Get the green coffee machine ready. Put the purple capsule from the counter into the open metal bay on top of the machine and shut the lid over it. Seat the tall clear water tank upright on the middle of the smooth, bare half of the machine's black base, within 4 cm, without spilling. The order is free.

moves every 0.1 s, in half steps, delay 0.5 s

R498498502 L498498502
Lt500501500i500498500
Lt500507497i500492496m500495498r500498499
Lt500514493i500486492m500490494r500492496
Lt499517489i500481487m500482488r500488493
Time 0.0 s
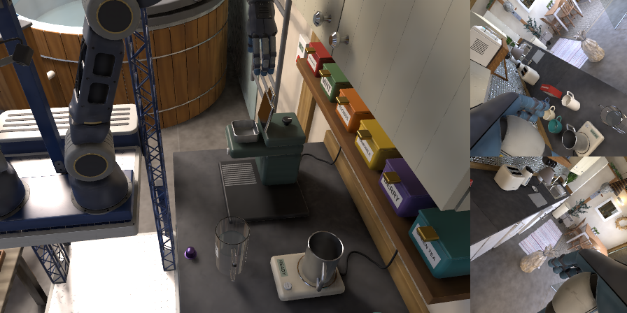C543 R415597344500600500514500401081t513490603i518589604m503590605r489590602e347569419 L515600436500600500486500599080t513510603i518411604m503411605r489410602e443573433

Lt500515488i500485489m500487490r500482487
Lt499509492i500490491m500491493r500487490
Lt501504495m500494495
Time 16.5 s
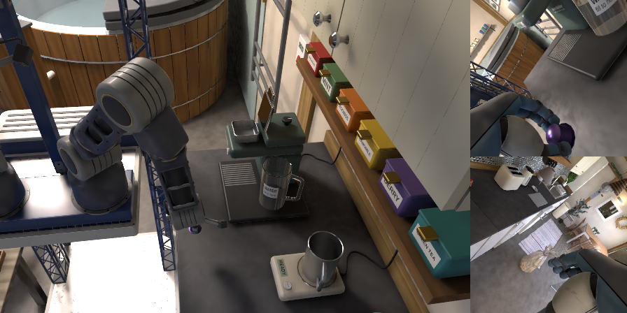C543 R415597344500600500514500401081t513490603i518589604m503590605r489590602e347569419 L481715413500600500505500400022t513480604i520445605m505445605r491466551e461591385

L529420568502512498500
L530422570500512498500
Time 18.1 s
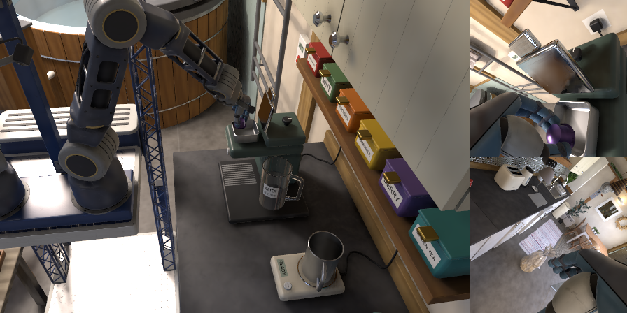C543 R415597344500600500514500401081t513490603i518589604m503590605r489590602e347569419 L513675481499600500452500412022t513480605i519446605m505445605r491464547e446574426

hold
hold
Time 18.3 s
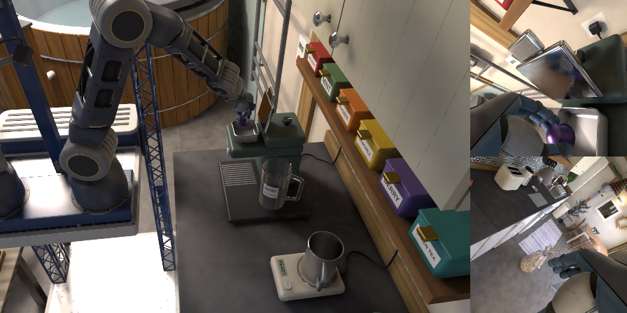C543 R415597344500600500514500401081t513490603i518589604m503590605r489590602e347569419 L515675484500600500449500414022t513480605i519446605m505445605r491464547e448575428

L498500502
hold
hold
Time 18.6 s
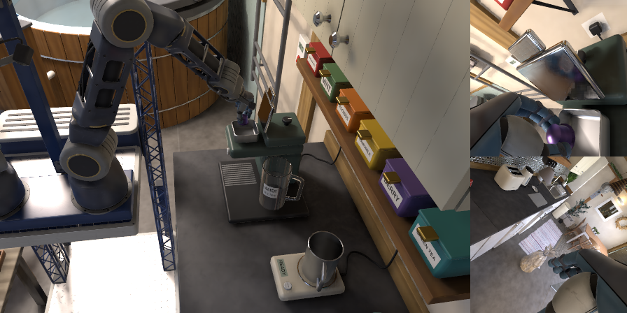C543 R415597344500600500514500401081t513490603i518589604m503590605r489590602e347569419 L515675484500600500449500414022t513480605i519446605m505445605r491464547e449575429

hold
L502512496
L507524493
L507530493
L502532496
L500532500
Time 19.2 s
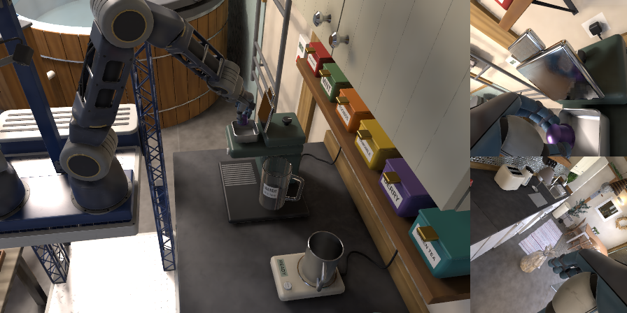C543 R415597344500600500514500401081t513490603i518589604m503590605r489590602e347569419 L515675484500600500449500414022t513480605i519446605m505445605r491464547e449575429

L500530502
L500528502
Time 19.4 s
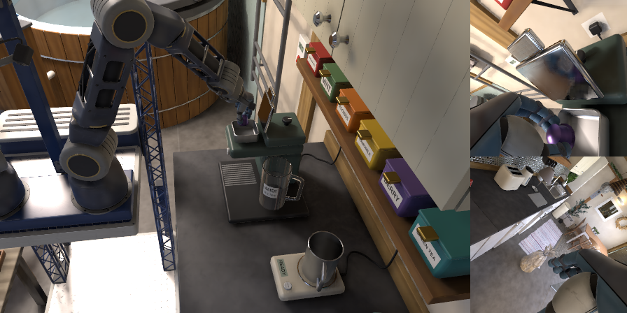C543 R415597344500600500514500401081t513490603i518589604m503590605r489590602e347569419 L515676484500600500449500414022t513480605i519446605m505445605r491464547e450575428

L500522502
L498512502
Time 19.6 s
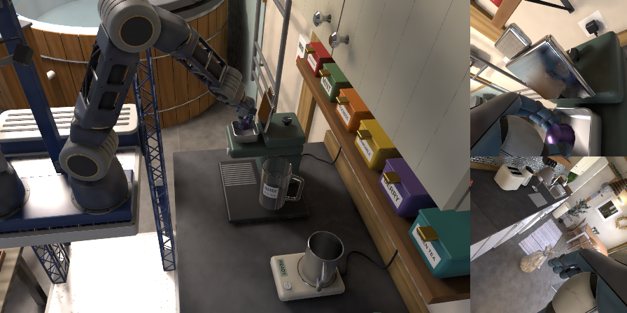C543 R415597344500600500514500401081t513490603i518589604m503590605r489590602e347569419 L516680483500600500449500414022t513480605i519446605m505445605r491464547e453577427

hold
hold
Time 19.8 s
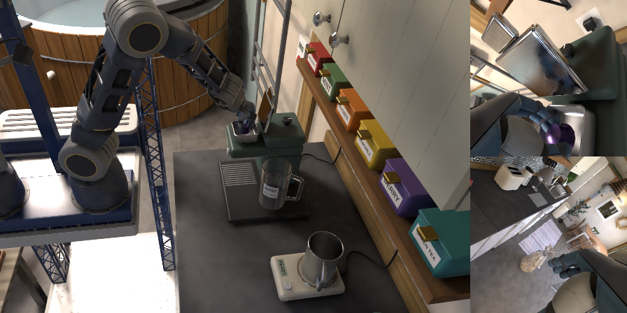C543 R415597344500600500514500401081t513490603i518589604m503590605r489590602e347569419 L516684482500600500449500414022t513480605i519446605m505445605r491464547e459579424

hold
Lt501494499i500503499m500503499
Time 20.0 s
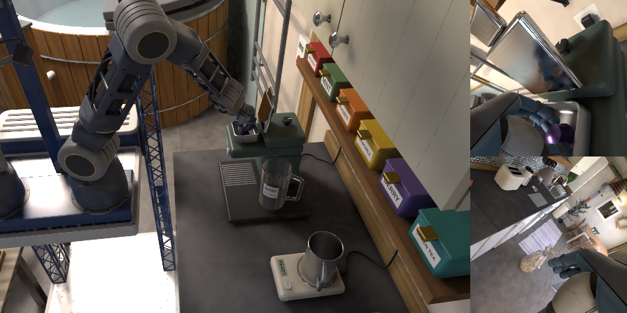C543 R415597344500600500514500401081t513490603i518589604m503590605r489590602e347569419 L516687482500600500449500414022t513480605i519446605m505445605r491464547e461581423

Lt500501500i500501500m500501500
Lt500502500i500498500m500498500
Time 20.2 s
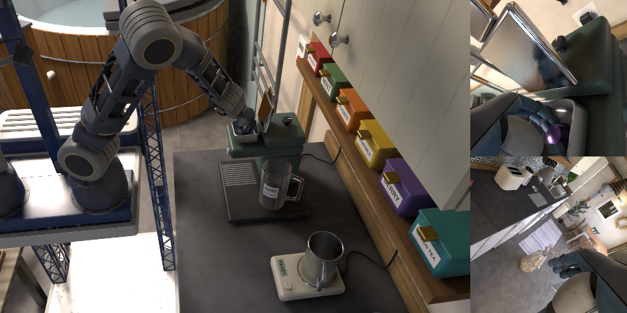C543 R415597344500600500514500401081t513490603i518589604m503590605r489590602e347569419 L516688482500600500449500414022t513480605i519446605m505445605r491464547e463582421

Lt500504500i500496500m500496500
Lt500505500i500492500m500493500r500501502
Lt500504500r500501504
Lt500501500i500496500m500497500r500502505
Lr500501505
Lt500499500r500501504
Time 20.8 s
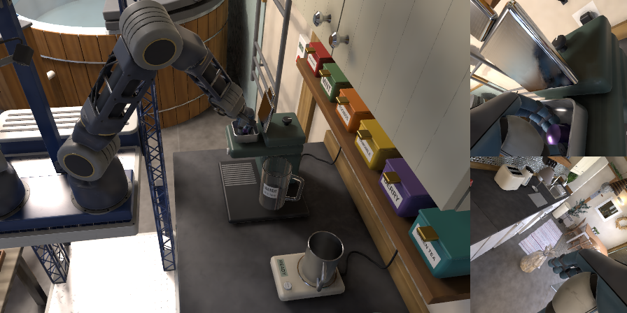C543 R415597344500600500514500401081t513490603i518589604m503590605r489590602e347569419 L516688482500600500449500414024t513482605i520445606m505444605r491464547e463582421

hold
hold
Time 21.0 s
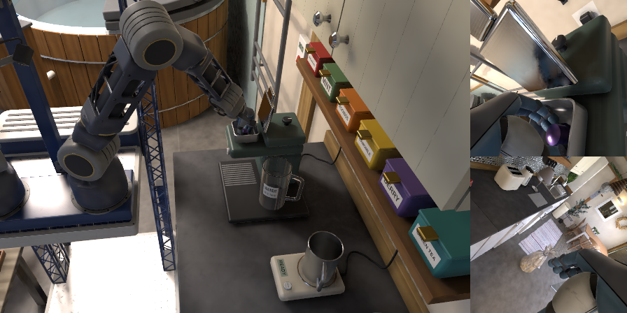C543 R415597344500600500514500401081t513490603i518589604m503590605r489590602e347569419 L516688482500600500449500414030t513484605i520441606m505441605r491464548e463582421

L500480502
L500460502t501500500
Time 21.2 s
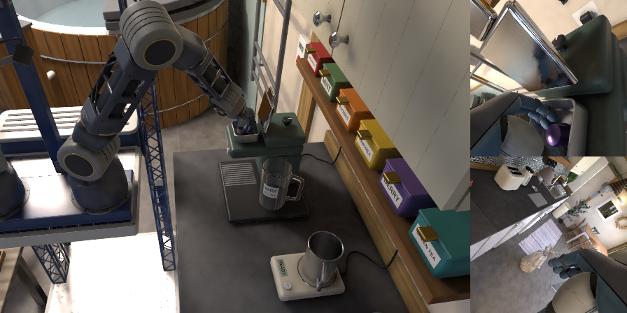C543 R415597344500600500514500401081t513490603i518589604m503590605r489590602e347569419 L516688482500600500449500414034t512484605i520437606m505438605r491466552e463582421

L498442502
L498432502r500500501
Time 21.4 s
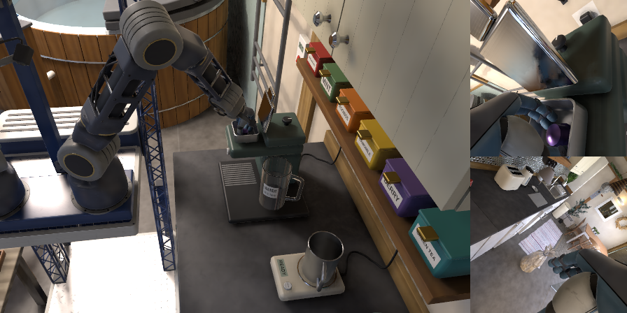C543 R415597344500600500514500401081t513490603i518589604m503590605r489590602e347569419 L516688482500600500449500414033t512484605i520437606m505438605r491466554e463582421

L498418502500502500500
L498406502
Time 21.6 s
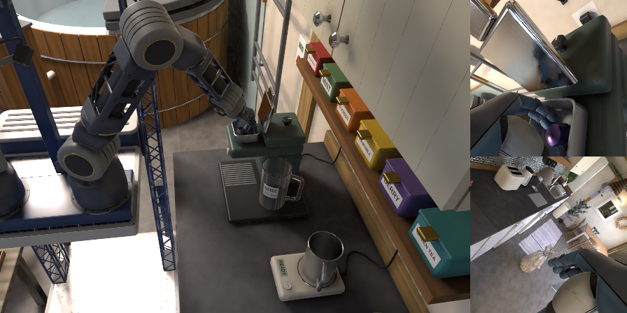C543 R415597344500600500514500401081t513490603i518589604m503590605r489590602e347569419 L516688482500600500449500414033t512483605i520437606m505438605r491466555e463582421

L500396502
L502394502
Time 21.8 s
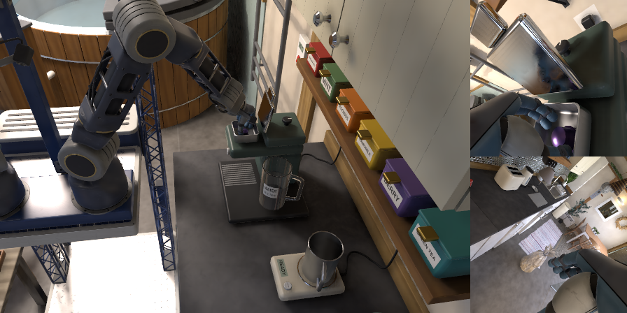C543 R415597344500600500514500401081t513490603i518589604m503590605r489590602e347569419 L516683482500600500449500414033t513483605i520437606m505438605r491466555e454577427

L516404500
L535422496
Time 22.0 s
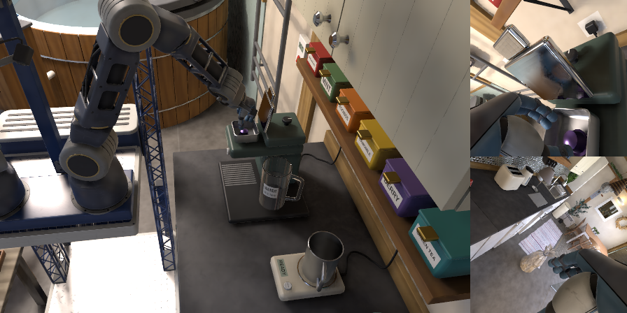C543 R415597344500600500514500401081t513490603i518589604m503590605r489590602e347569419 L516677482500600500449500414033t513483605i520437606m505438605r491466555e450575429

L555454494
L571482494
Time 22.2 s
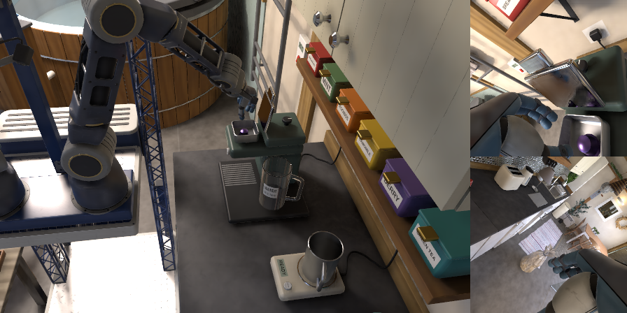C543 R415597344500600500514500401081t513490603i518589604m503590605r489590602e347569419 L516664482500600500448500415033t513483605i520437606m505438605r491466556e439572430

L577498493
L571508492
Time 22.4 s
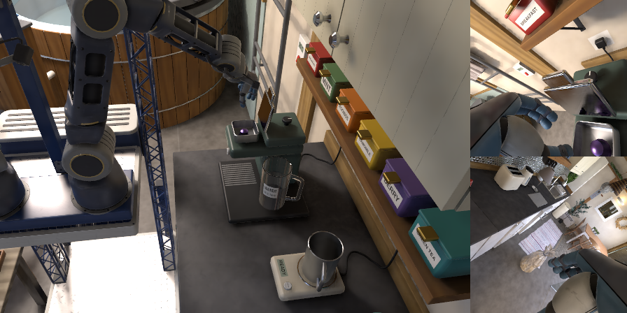C543 R415597344500600500514500401081t513490603i518589604m503590605r489590602e347569419 L516655482500600500448500414033t513483605i520437606m505438605r491466556e436571430

L549522495
L524536499
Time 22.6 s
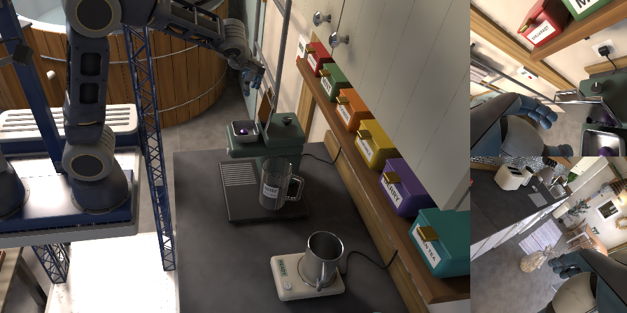C543 R415597344500600500514500401081t513490603i518589604m503590605r489590602e347569419 L520646482500600500448500415033t513483605i520437606m505438605r491466556e435571429

L510538501
L502532502e515508494
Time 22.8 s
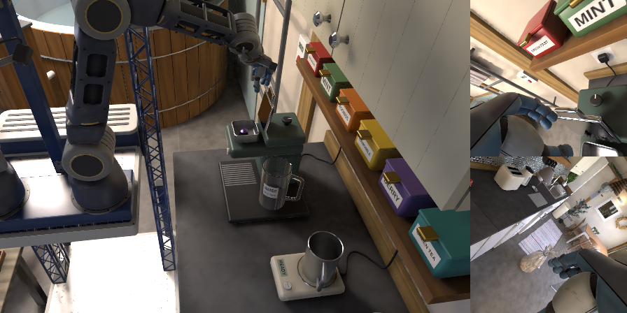C543 R415597344500600500514500401081t513490603i518589604m503590605r489590602e347569419 L527644481500600500448500415033t513483605i520437606m505438605r491466556e441572430

L498516502
hold
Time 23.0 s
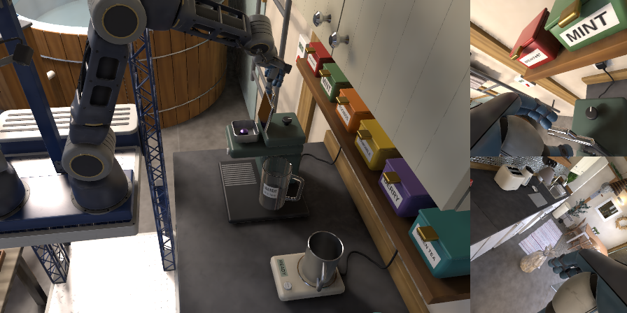C543 R415597344500600500514500401081t513490603i518589604m503590605r489590602e347569419 L536645480500600500448500415033t513483605i520437606m505438605r491466556e448575430

hold
hold
